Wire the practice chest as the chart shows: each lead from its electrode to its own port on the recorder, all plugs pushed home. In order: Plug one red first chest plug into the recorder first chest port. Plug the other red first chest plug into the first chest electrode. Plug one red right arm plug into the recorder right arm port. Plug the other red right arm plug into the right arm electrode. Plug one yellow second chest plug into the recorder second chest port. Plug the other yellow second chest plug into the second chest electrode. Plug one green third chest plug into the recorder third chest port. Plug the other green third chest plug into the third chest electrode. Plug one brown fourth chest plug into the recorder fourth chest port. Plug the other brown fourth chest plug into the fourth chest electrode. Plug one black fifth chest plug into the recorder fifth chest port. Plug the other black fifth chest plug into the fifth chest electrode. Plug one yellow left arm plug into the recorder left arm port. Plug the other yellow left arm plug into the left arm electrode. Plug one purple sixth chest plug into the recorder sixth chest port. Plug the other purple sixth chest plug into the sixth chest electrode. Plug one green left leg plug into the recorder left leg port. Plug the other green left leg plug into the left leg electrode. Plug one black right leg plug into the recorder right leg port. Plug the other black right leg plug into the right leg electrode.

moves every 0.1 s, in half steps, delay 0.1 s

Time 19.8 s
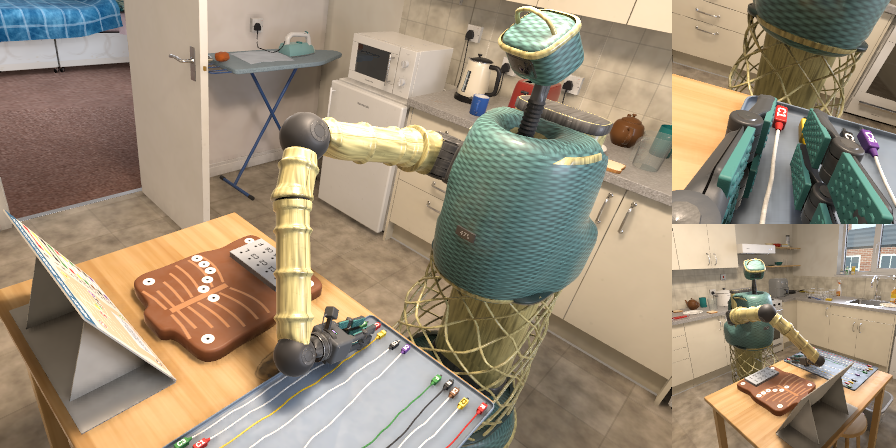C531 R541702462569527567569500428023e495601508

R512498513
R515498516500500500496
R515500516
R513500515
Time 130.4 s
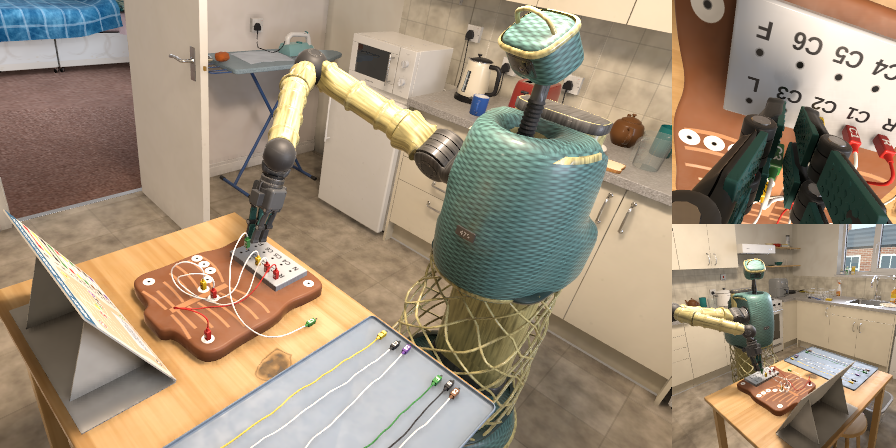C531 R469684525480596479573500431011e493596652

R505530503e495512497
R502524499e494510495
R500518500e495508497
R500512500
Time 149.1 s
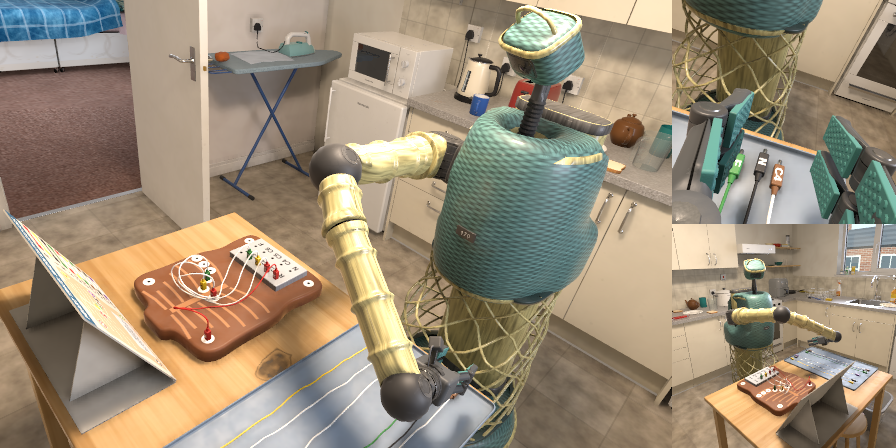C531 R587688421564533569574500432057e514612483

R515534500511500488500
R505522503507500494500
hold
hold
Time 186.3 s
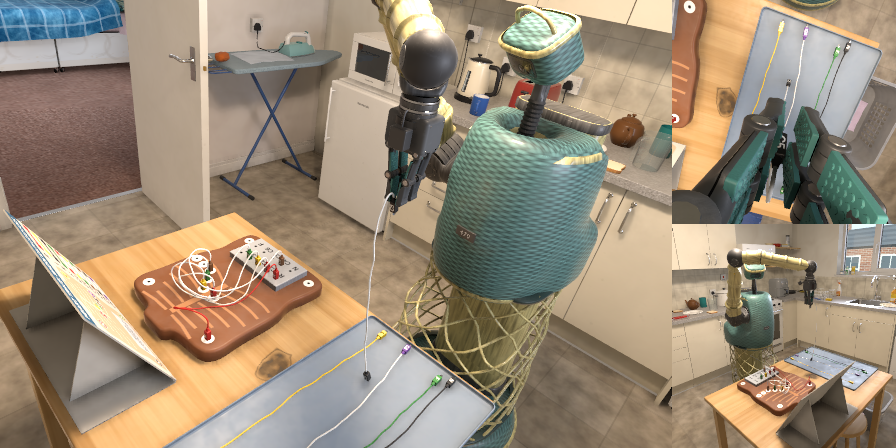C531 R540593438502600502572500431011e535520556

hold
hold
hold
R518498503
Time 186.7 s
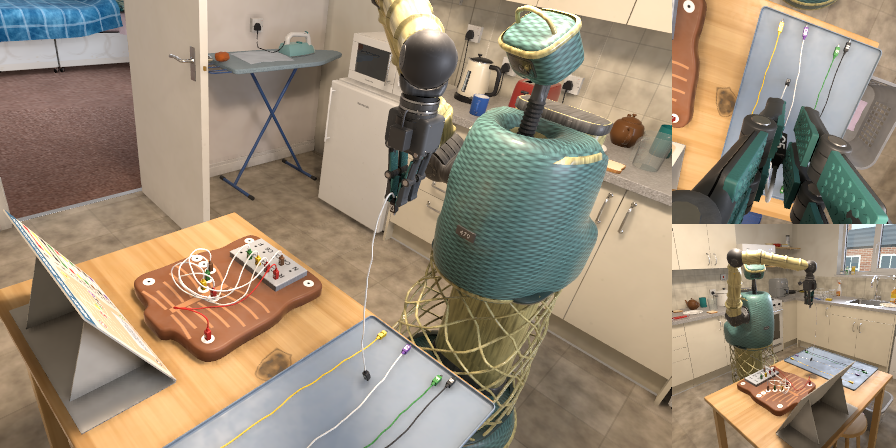C531 R540593438502600502572500431011e535520556

R535494506499500502500
R544492508497500505500
R542488509497500503500
R524468505
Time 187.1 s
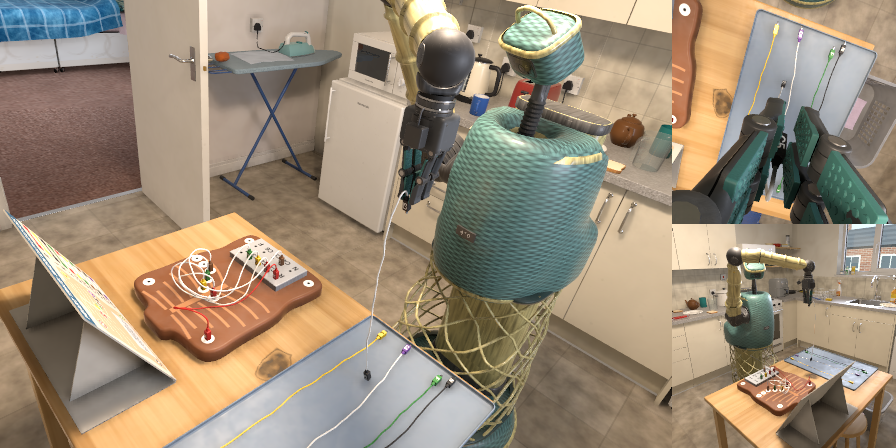C531 R549591439500600500573500431011e540516558

R506444505e508494512
R492424517500500500500e501494527
R487416535e503490541
R486414544e505490546
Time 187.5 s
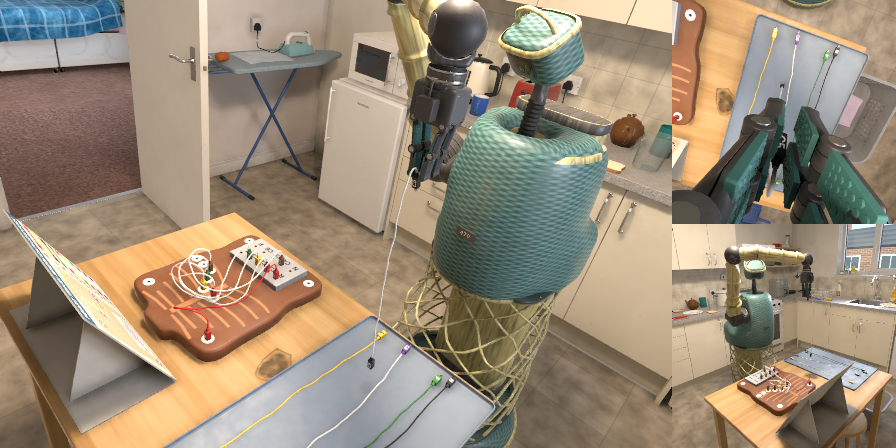C531 R548574444500600500573500431011e542515563

R486422544e505492544
R485440542e491500542
R484464546e464514542
R476496561e455520559
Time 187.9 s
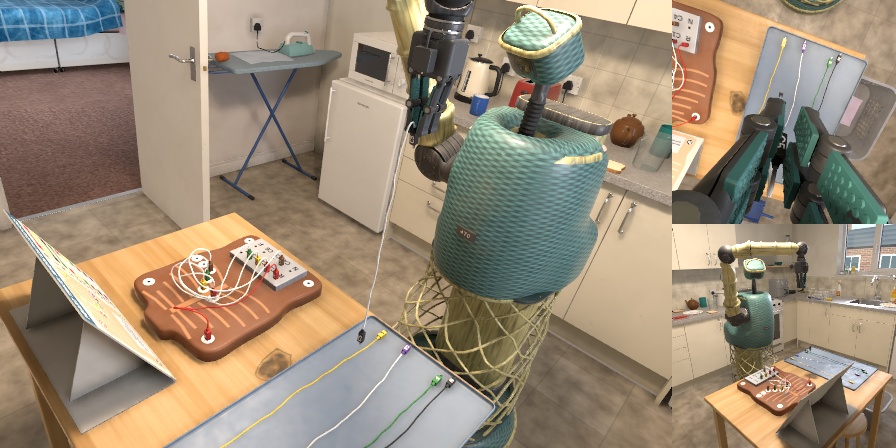C531 R545563453500600500573500431011e539515573

R471524579e441530576
R471536587e433540584
R469536588e441540584
R471536586e436550581
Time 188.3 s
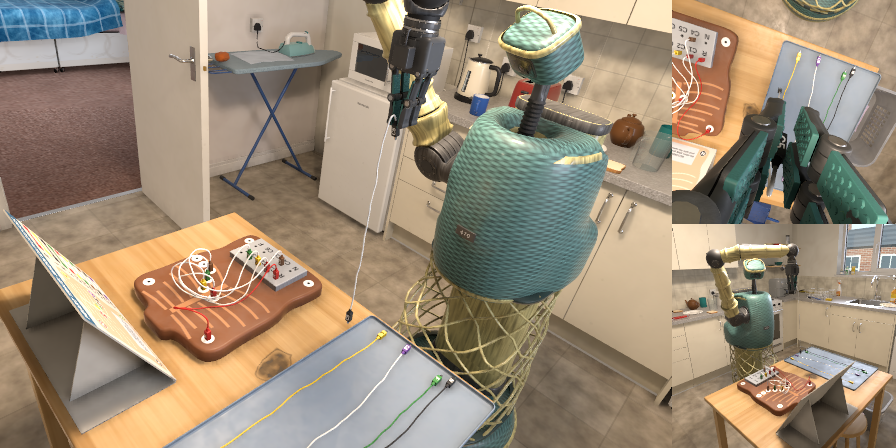C531 R537571473500600499572500431011e526522590

R474534583e444552579
R476536569e465538564
R482536551e479526550
R487534541e483522542
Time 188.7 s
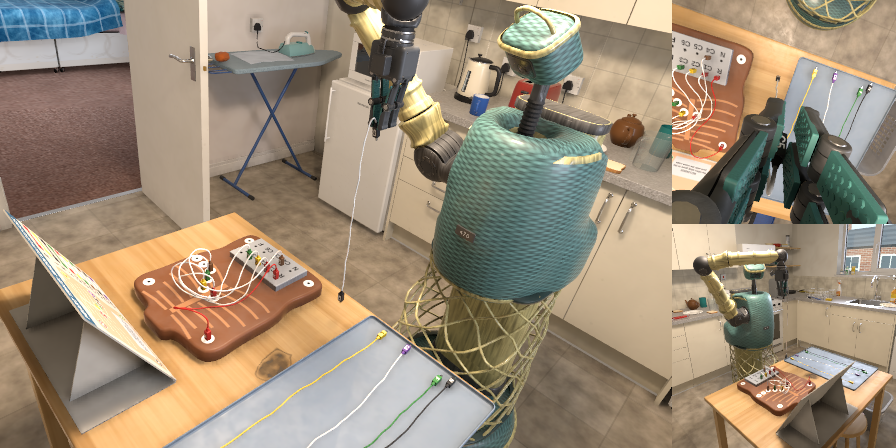C531 R532579487500600500572500431011e517531605

R487536541e467538539
R486536544e455550538
R485536540e464544535
R487534520e481526520
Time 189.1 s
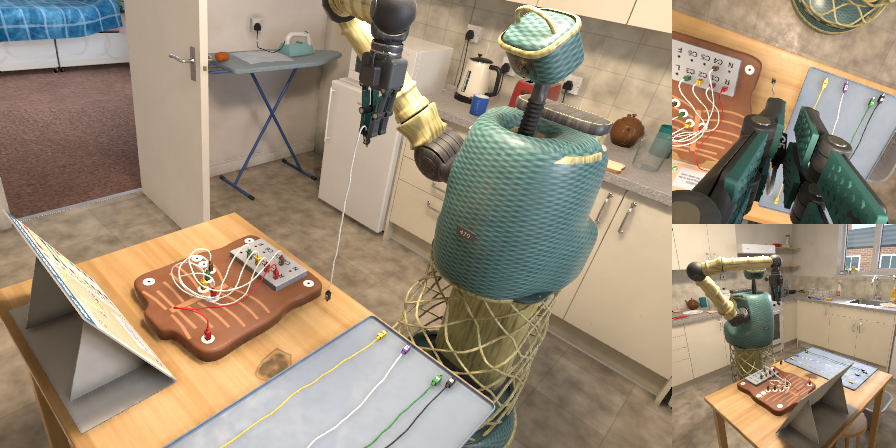C531 R529586495500600500572500431011e510540613

R493532496e487512500
R485540471
R474550453
R466548433
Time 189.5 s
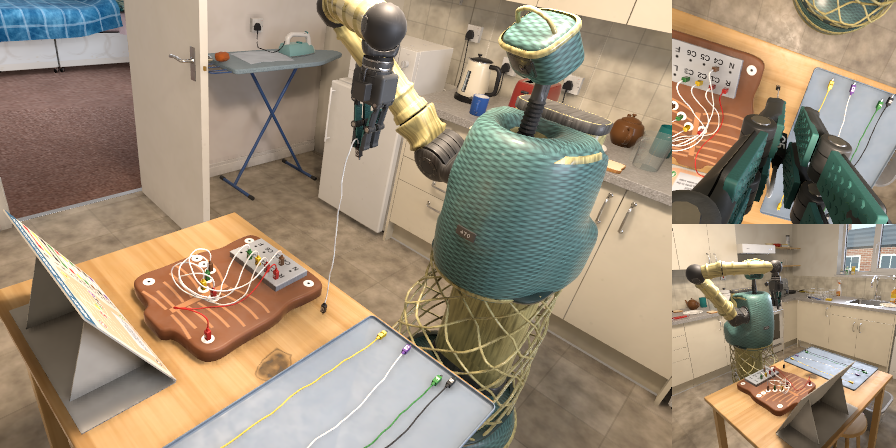C531 R525595491500600501572500431011e507542609

R463542417498500501500e480500425
R459538410e479504419
R453538411497500503500e488502422
R450538414495500506500e498494428
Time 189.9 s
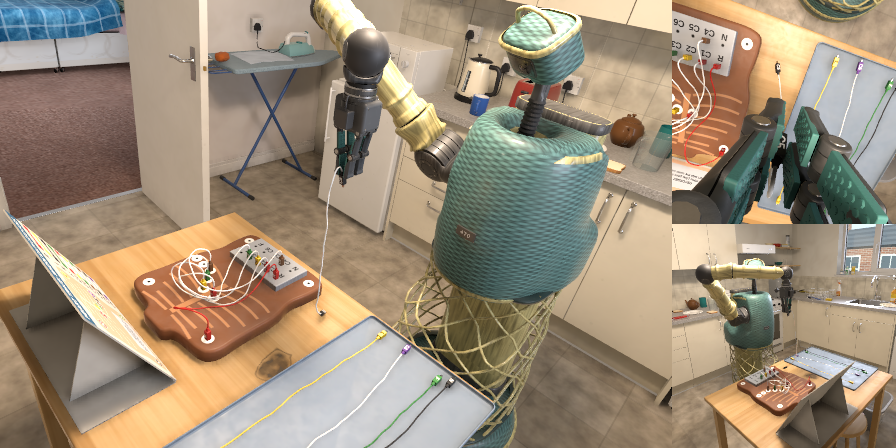C531 R516603472500600500573500431011e503542592

R449536417493500506500
R447536418492500507500
R445538418492500507500e487516433
R445538418493500506500e486520431
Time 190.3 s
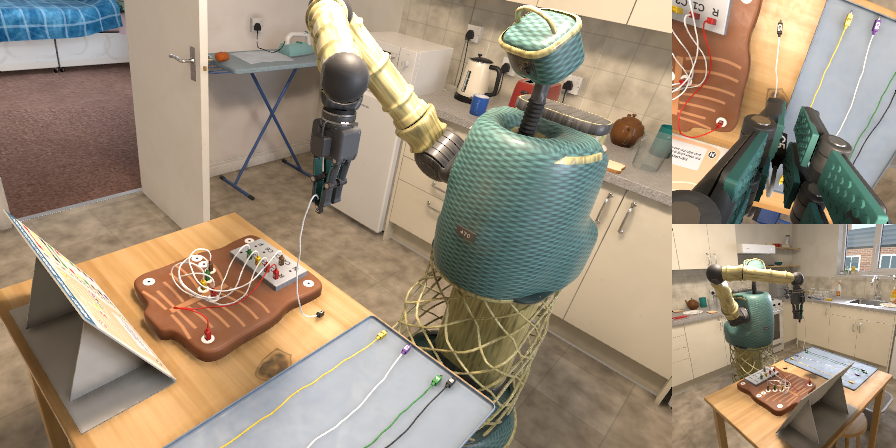C531 R505612455496600496573500431011e501543577

R447536419493500506500e489520432
R458528435493500506500e491516446
R470520455e494512464
R485508477e499506482
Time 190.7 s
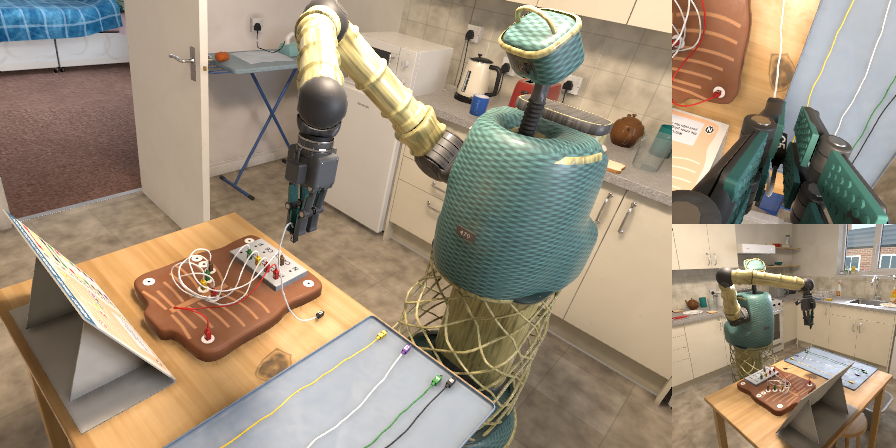C531 R496618441493600493573500431011e499547564

hold
hold
R500498500
R500500500
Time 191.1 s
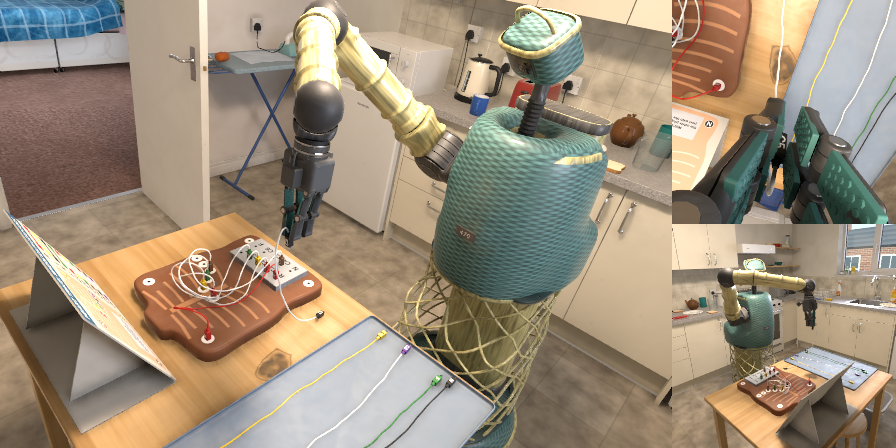C531 R495619440493599493573500431011e499547564

R498506509498500501500
R497512524
R494526545499500502500
R490538565497500503500e484512565
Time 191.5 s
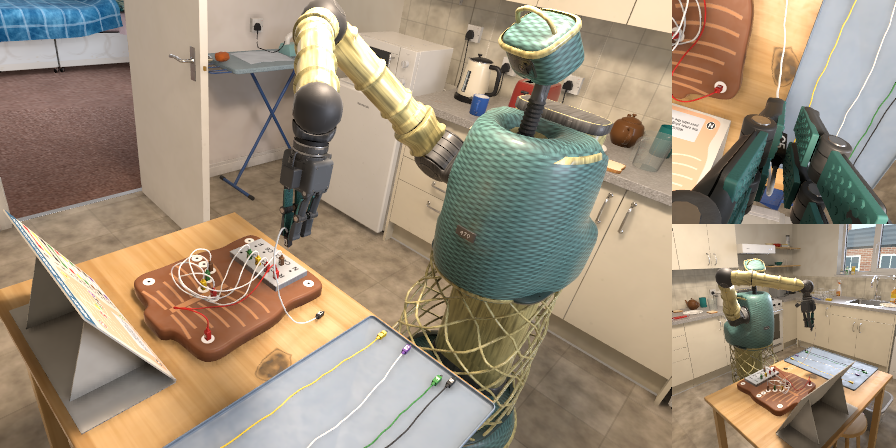C531 R494623447491599491573500431011e498547569

R487548579497500503500e480518581
R486550589497500503500e481520587
R486552589497500503500e484522588
R488552589497500503500e486526589
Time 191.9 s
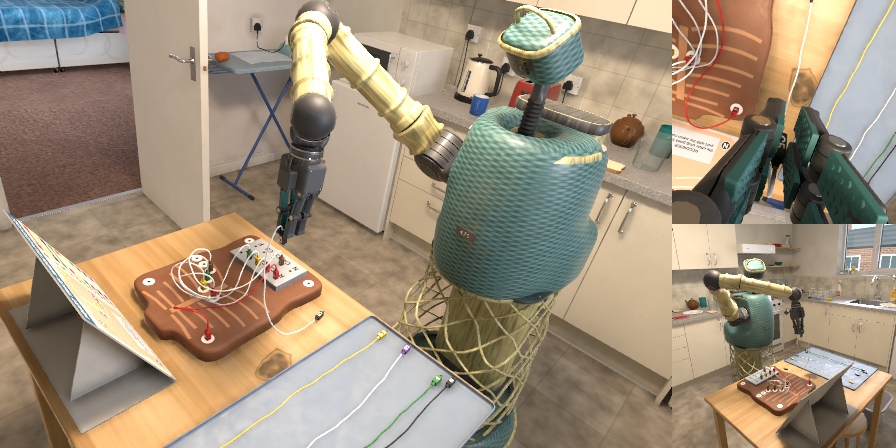C531 R491634466489599488573500431011e494552588

R486552589497500503500e488530589
R486552587497500503500e490534588
R486554587499502502500e492538588
R488554587499502504500e495542589
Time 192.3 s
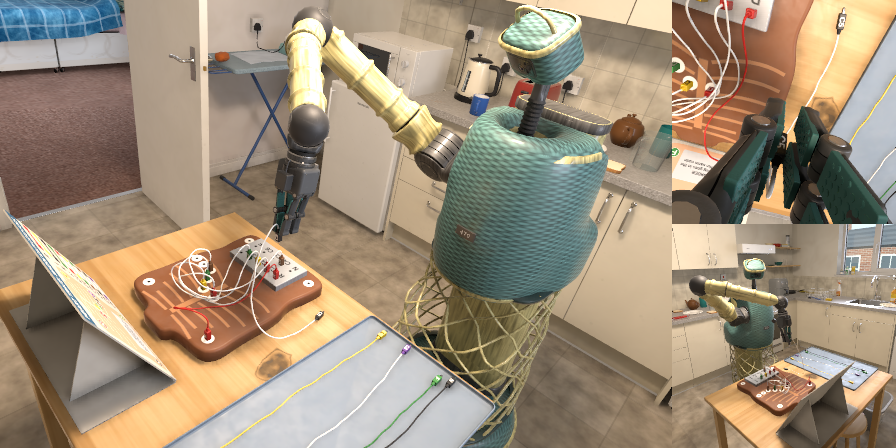C531 R488645483487598485572499431011e492559608

R488552589497500505500
R488552589
R487552585497500503500e502558593
R488554581497500505500e503566591
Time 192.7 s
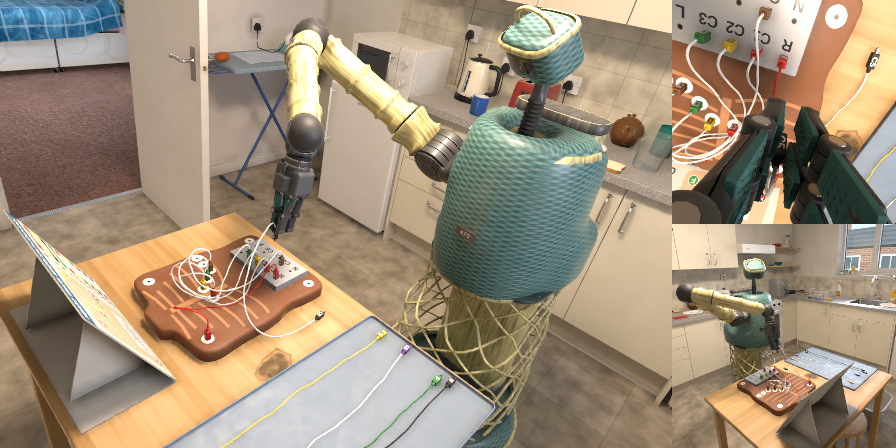C531 R485658504484597482572499431011e492571628

R489552576497500505500e506568586
R490552572e509568581
R491550563499500502500
R491548557497500503500
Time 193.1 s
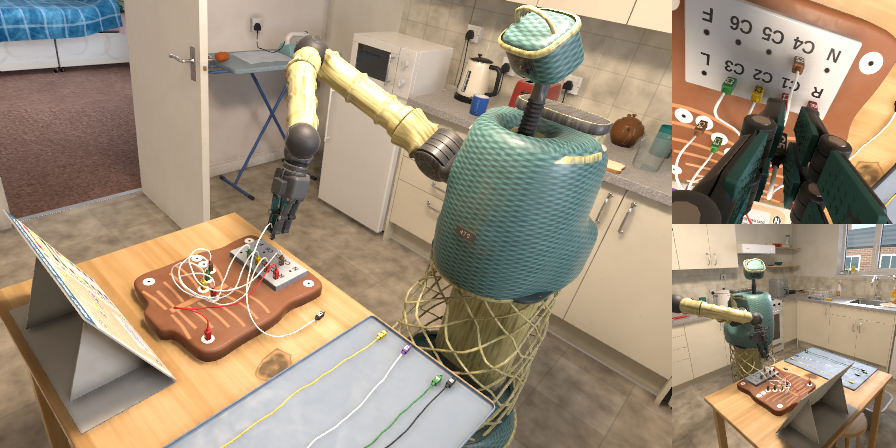C531 R482668517482596480573499431011e494586646

R494536545
R496524530499500502500
R500512513
hold
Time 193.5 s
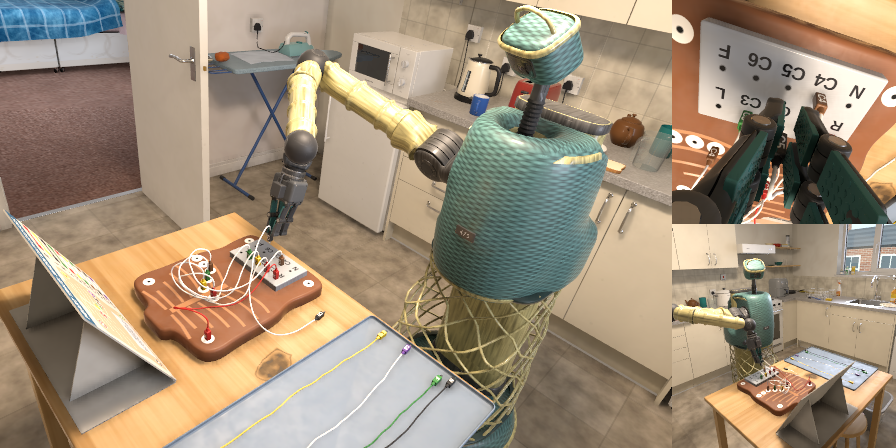C531 R481674524480596478573499431011e496596655

hold
hold
hold
R503510503
R506524507
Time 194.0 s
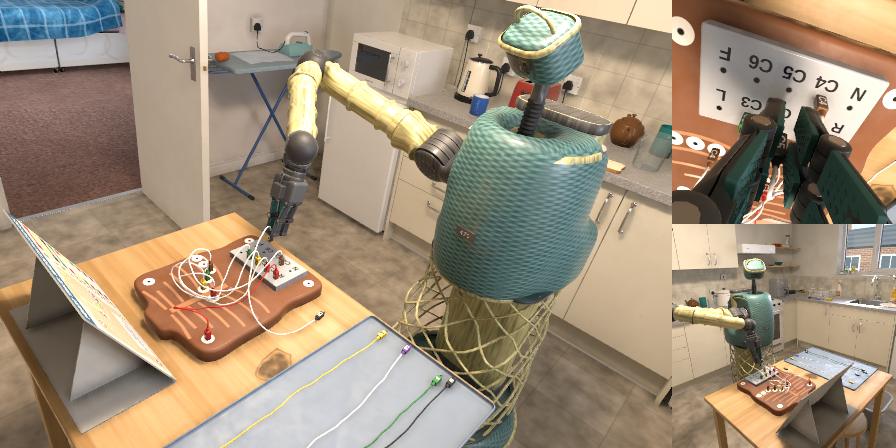C531 R481675525480596479573500431011e496596655

R509540508
R510550507
R510544505e494516495
R506534505e495516497
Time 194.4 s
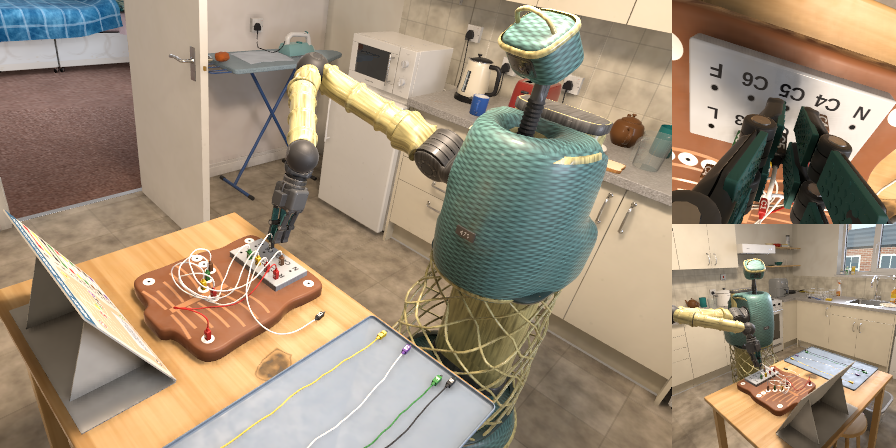C531 R483683526480596479573500431011e495599655

R502528501e494510495
R502526499e494504493
R502524499e495502491
R502528499e494506493
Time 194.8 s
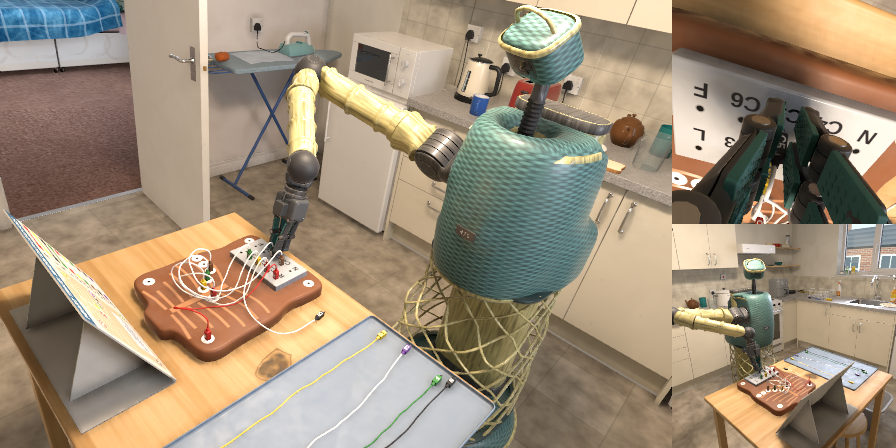C531 R483688527480596479573500431011e494600655

R500534500
R498532501503500497500
R500522500
R500514500
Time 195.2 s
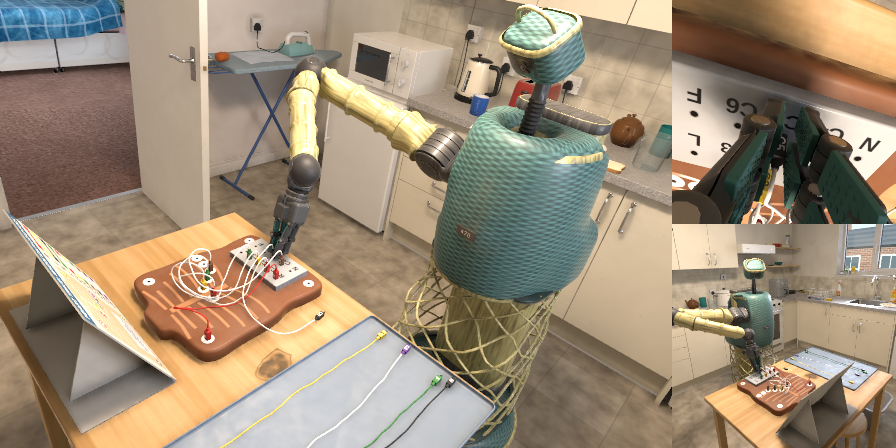C531 R483691527478595477573500431011e494602655

R500506500
R500500500
R500498500
hold
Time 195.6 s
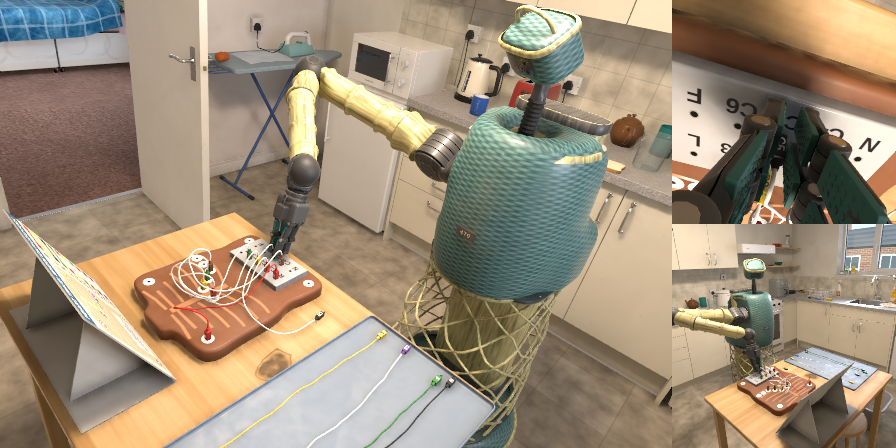C531 R483690526479595478573500431011e493601654

hold
R500500500502502499510
R500500500502502499508
hold
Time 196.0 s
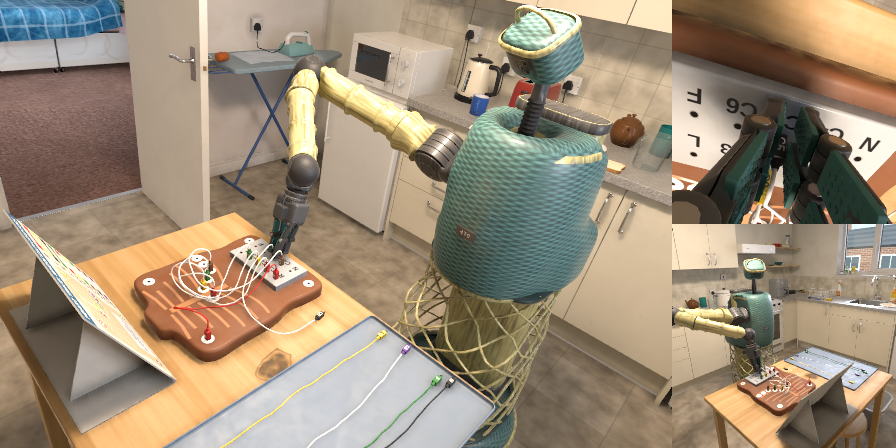C531 R483690527480596479572500431015e493600654

R500498500500500500500
R502492499
R502482501
R504468501503500497500
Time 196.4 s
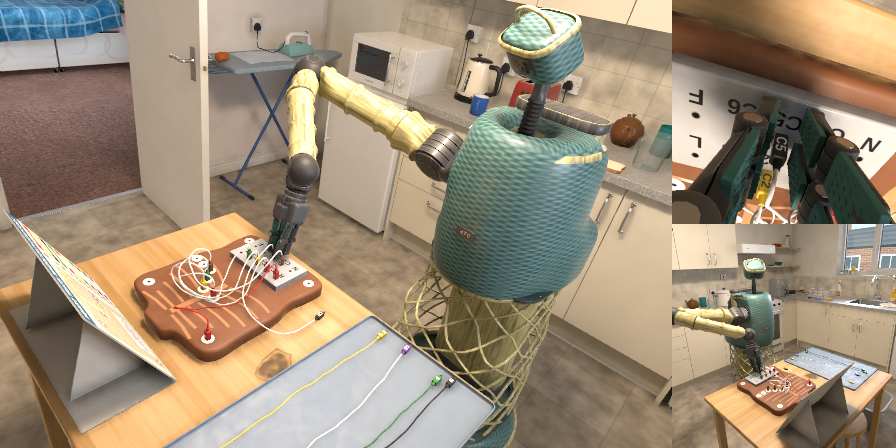C531 R483689527480596479572500431019e494600654

R506452498507498494500
R508440491513498488500e497458476
R511438486520496482500e492434450
R510442478524496476500e487418427
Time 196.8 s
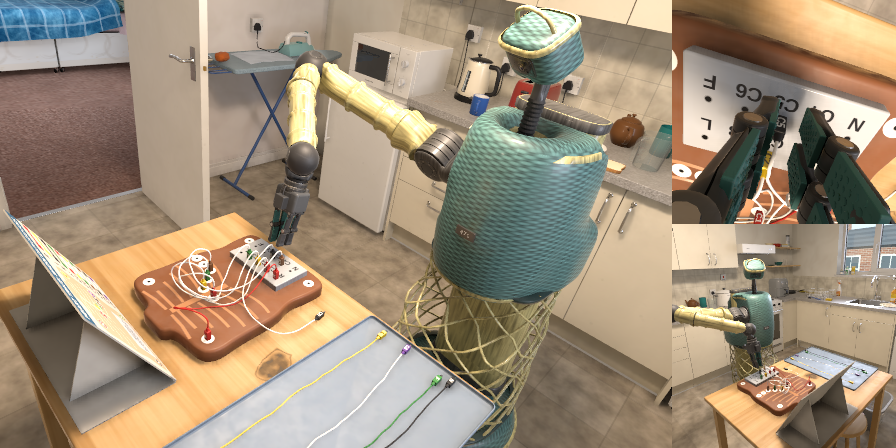C531 R485679526486598485573500432019e494591649

R513450471528496475500e482416409
R519470463528496475503
R523490456528494475500
R525504451528494475504
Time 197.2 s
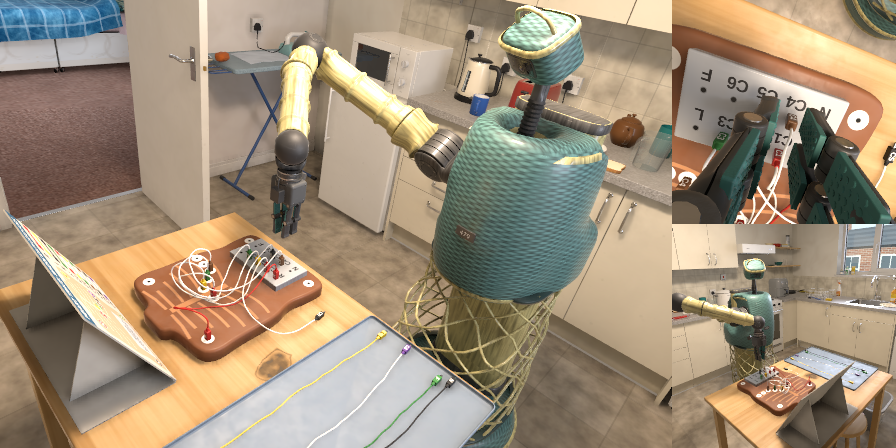C531 R489670518506599508576500435022e489575628

R527510449528496475500e471468373
R527514449528496475500e471484373
R527516449528496475500e475494372
R526516447529496477503e480502373
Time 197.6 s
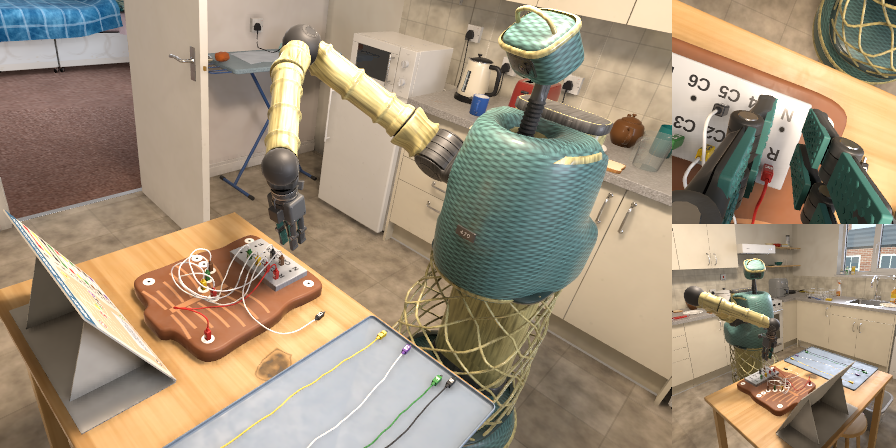C531 R494673507524592530578500437024e484570600

R526516447529496477500e483510376
R526516447529496477500e487516377
R526518447529496477500e490524380
R526518447529494479504e493534381
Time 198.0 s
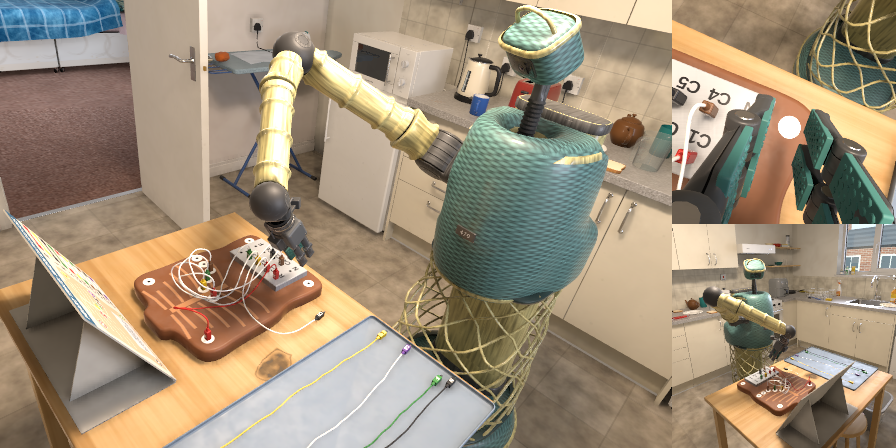C531 R499676497536580547580500439027e481573572

R526518447529494479500
R526520447529496479500
R528522446529496479500
R527524449529496479503
